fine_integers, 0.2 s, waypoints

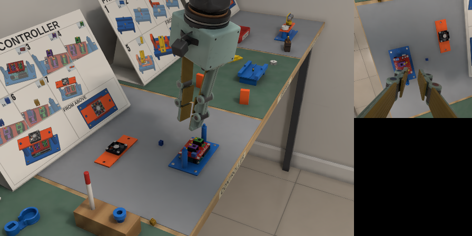R 1000 -331 102, 15 -4 -99, 92 -36 16, 30. Camera 661 365 587, 40 -74 -54, -88 -47 -1
99964,-33126,10157,24941,17030,1590,2974

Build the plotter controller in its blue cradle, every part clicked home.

101649,-32696,10657,26651,12502,3124,2973
